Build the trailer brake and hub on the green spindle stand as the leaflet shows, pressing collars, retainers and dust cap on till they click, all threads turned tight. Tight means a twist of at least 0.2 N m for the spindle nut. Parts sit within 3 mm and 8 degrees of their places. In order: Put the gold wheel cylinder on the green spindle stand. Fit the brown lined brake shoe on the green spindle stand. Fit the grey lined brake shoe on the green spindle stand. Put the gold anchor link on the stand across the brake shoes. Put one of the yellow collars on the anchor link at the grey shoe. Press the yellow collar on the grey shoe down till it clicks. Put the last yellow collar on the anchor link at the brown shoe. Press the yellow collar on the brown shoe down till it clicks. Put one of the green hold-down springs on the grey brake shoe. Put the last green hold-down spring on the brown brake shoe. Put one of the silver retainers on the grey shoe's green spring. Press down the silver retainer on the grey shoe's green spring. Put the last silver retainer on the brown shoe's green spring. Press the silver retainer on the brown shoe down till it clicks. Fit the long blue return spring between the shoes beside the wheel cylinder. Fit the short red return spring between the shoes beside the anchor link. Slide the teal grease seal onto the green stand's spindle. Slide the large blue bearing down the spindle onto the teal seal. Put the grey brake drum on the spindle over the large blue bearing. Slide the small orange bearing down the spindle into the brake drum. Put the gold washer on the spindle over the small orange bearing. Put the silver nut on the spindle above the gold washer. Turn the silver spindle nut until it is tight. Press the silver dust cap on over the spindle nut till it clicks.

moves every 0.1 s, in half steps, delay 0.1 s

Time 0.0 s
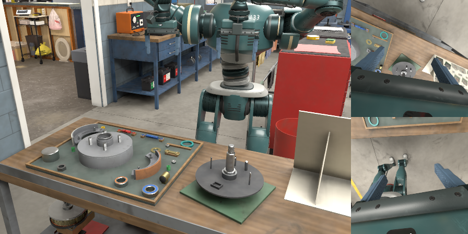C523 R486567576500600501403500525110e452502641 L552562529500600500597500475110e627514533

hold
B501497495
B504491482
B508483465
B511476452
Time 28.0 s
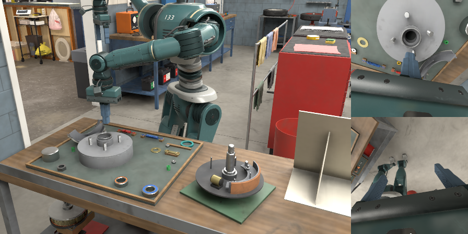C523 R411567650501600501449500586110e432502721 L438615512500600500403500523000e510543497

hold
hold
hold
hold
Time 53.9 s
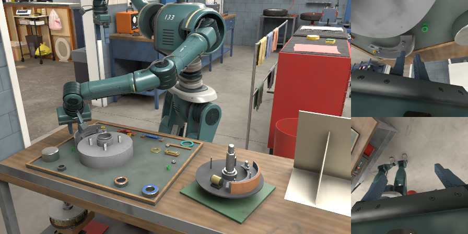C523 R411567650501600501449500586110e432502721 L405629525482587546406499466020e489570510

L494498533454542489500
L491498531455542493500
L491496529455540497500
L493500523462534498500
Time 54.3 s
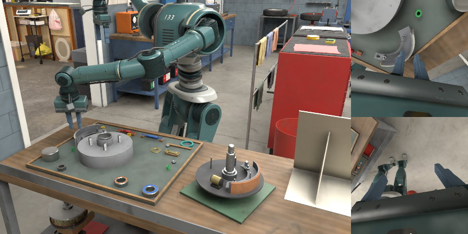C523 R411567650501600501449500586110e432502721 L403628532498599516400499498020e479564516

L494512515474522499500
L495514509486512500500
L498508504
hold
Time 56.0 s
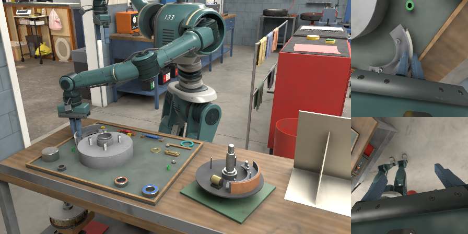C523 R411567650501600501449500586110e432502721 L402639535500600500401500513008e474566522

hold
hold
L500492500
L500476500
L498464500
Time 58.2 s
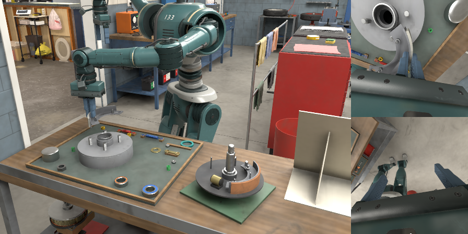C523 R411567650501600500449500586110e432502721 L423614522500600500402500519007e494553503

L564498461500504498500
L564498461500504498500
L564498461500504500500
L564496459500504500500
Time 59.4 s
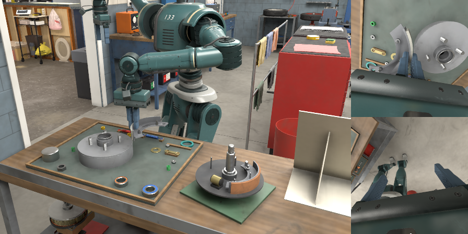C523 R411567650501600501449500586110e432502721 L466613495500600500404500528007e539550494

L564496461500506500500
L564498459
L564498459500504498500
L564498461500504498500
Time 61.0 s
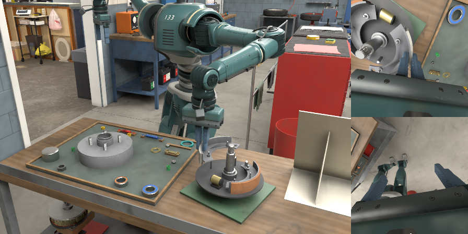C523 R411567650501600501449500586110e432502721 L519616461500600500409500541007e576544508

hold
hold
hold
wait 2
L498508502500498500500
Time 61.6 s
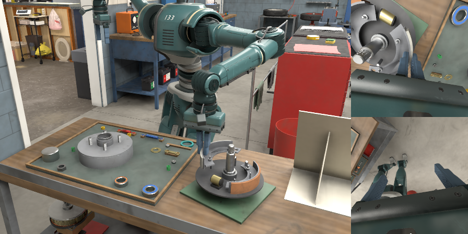C523 R411567650501600501449500586110e433503721 L520618461500600500409500541007e575545508

L498516502498496500500
L500516502
L502514502
L502514502
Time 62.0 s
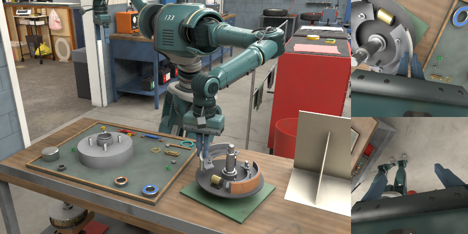C523 R411567650501600501449500586110e433503721 L519620461499600499408500539007e575545508

L500516500
L498518500
L500520500
L500520500
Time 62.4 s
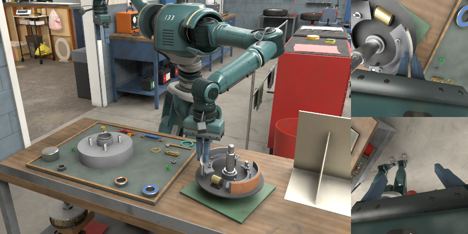C523 R411567650501600501449500586110e433503721 L520624461500600499408500539007e574545507

L500518500
L500510500
hold
hold
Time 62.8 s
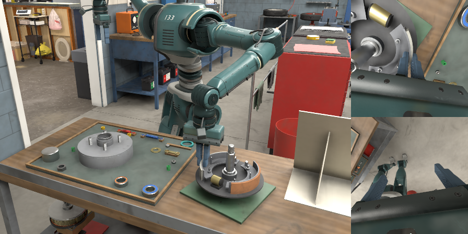C523 R411567650501600501449500586110e433502721 L519628461499600499408500539007e573545507

L500500500500500500513
hold
hold
hold
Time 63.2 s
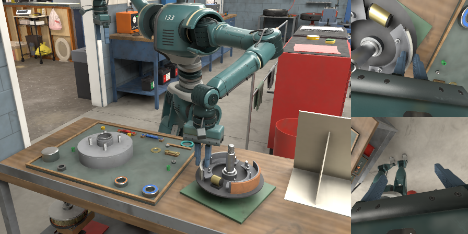C523 R411567650501600501449500586110e433503721 L519628461499600499408500539020e573545507

L500486502
L498460502
L493454513500512500497
L483468530500532500500
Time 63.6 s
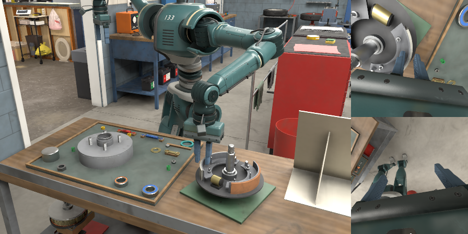C523 R411567650501600501449500586110e433503721 L519624461499600499408500539020e574545508

L477490545500546500500
L472508554502556500500
L470520556502558498500
L468522556500558498500
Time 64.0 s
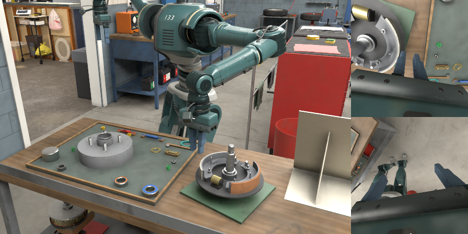C523 R411567650501600501449500586110e432503721 L515621470499600499425500566017e576544509

L468522558500560500500
L468520558502558500500
L470520558502558500500
L470520558500558500500
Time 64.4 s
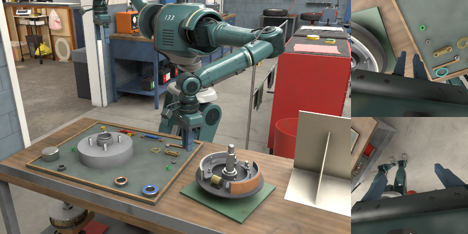C523 R411567650501600501449500586110e432502721 L508626483500600500462500592017e574544507

L468520558500560500500
L468520556502560500500
L470520556502558500500
L472520554500554500500
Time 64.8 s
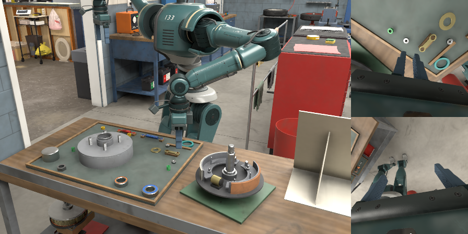C523 R411567650501600501449500586110e432502721 L501630496500600500507500600017e570546505

L477522545500544500500
L485524530500528500500
L492520515500516500500
L496510504
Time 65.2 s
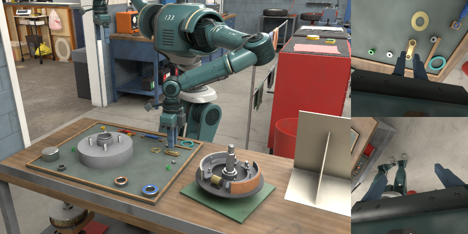C523 R411567650501600501449500586110e433502721 L496635505500600500539500592017e565549502

hold
hold
L504516498
L506530495
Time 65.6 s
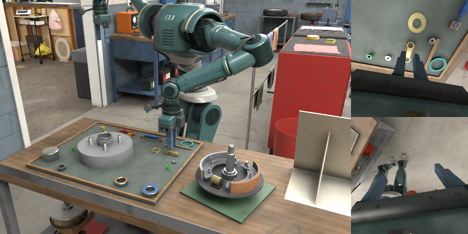C523 R411567650501600501449500586110e433503721 L496636506500600500542500591017e564549501

L502530496
L500522498
L500512500
hold
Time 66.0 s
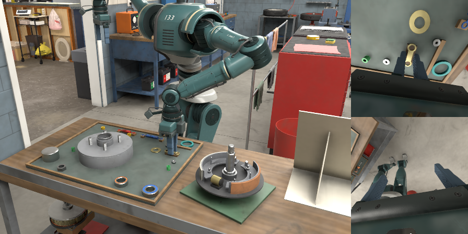C523 R411567650501600501449500586110e433503721 L496642505500600500542500591017e562551501

hold
L500504500502500500482
hold
hold
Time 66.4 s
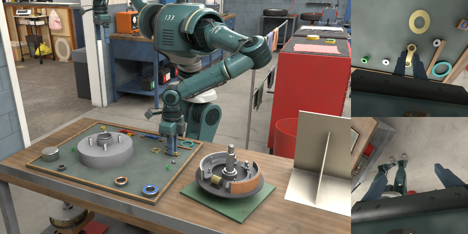C523 R411567651501600500449500586110e432503721 L496642505500600500542500591012e562551501

hold
L502500500
L506476497
L515450490
L539444469498506500500
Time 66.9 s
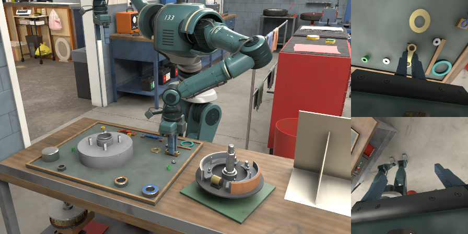C523 R411568650501600501449500586110e433503721 L497640505500600501542499591011e563550501

L565452450496510500500
L578458441496512502500
L580462439498512502500
L580464439498512500500e552474546
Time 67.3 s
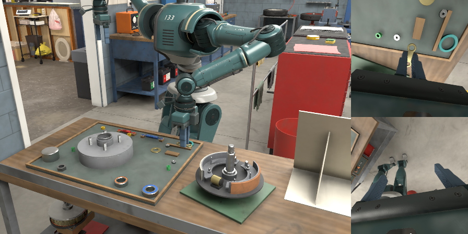C523 R411567650501600501449500586110e433503721 L509629495499600498547502588011e577542509

L580464439498512500500e545480545
L580466441498514500500e541482544
L580464441496514502500e533482541
L582464438496512502500e526488533
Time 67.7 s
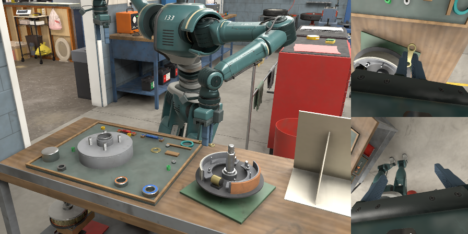C523 R411567650501600500449500586110e433503721 L527621482498600497555504583011e587537519

L580468439498512500500e519494524
L574490443498512500500e512500515
L565512450498512500500
L539532469
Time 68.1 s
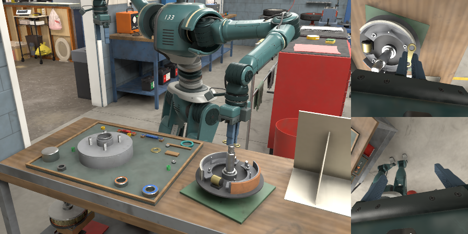C523 R411568650501600501449500586110e432502721 L544616468496600496562506578011e592535525

L515542488498502500500
L502530500
hold
L500500500
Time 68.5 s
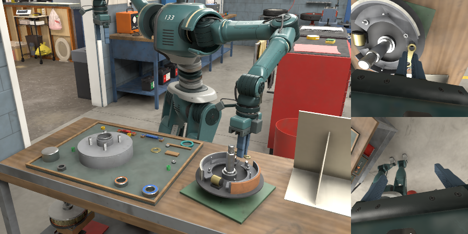C523 R411567650501600501449500586110e432502721 L549622464495600495565507576011e591536524

hold
hold
L498508500
L498516498500500502500
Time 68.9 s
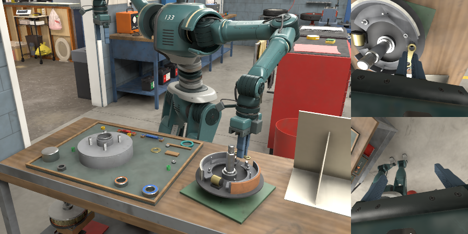C523 R411567650501600501449500586110e432502721 L549622464495600495565507576011e591536524

L500518498
L500516500
L498518500
L500520500
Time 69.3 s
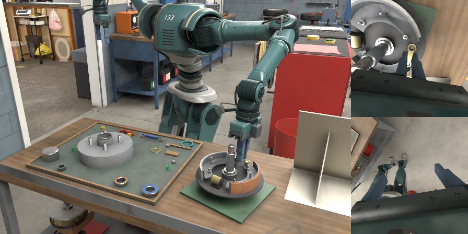C523 R411567650501600501449500586110e432502721 L549626464494600495565508576011e590537523

L500512500
hold
hold
hold
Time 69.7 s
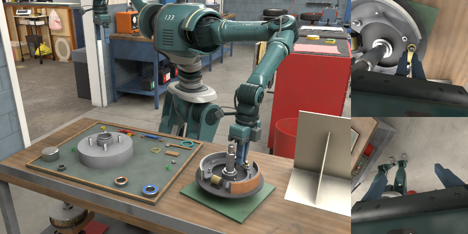C523 R411567650501600501449500586110e432502721 L549629464494600495565508576011e589537522

L500500500502500500513
hold
hold
hold
L498496500
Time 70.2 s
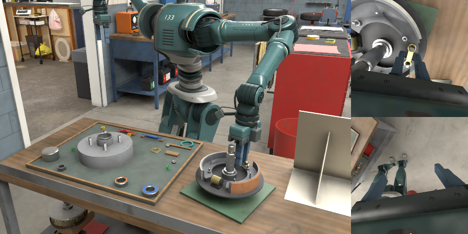C523 R411567650501600501449500586110e432502721 L549629464494600496565507576024e589537521

L496472502
L487448510500500500505e514494519
L461454531e512492517
L433474550500498498500e502494504
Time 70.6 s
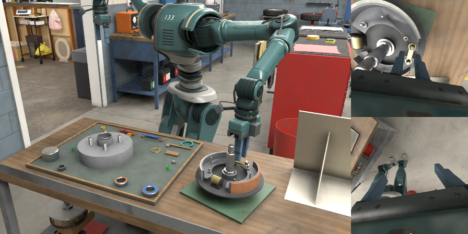C523 R411567650501600501449500586110e432502721 L548623465494600496565507576024e591536523

L418494562e493500491
L413506564502498500500
L413512564502498500500
L415512564
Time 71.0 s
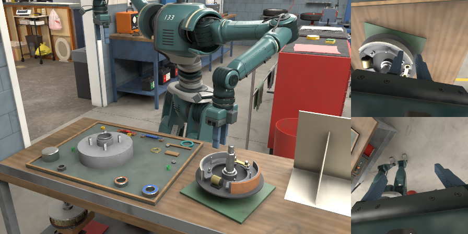C523 R411567650501600501449500586110e432502721 L531620478495600496564506577029e589536522

L413512564502498500500
L415512564502496500500
L415512566
L413510564502498500500
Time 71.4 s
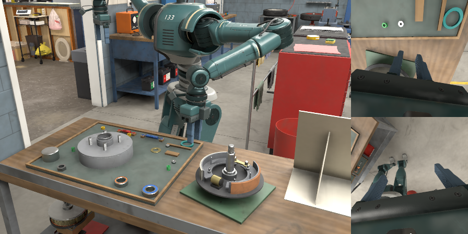C523 R411567650501600501449500586110e432502721 L512623492496600497563505578029e581539513

L413512564
L413512564500498498500
L413512566500496498500
L415512564502496500500
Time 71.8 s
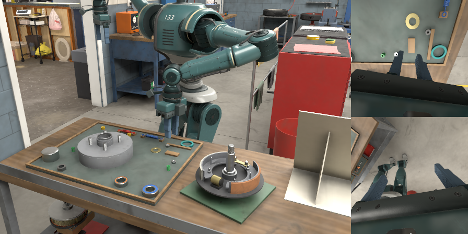C523 R411567650501600501449500586110e432502721 L493625507497600497562504579029e566547503

L415510564e400534469
L413510564502498500500e391532476
L413510564
L415514566502498500500
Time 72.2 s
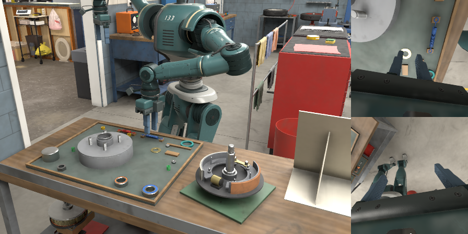C523 R411567650501600501449500586110e433503721 L474627521498600498560503580029e544556496

L415512564
L415510564500498500500
L413510566502498500500
L413510566502498500500
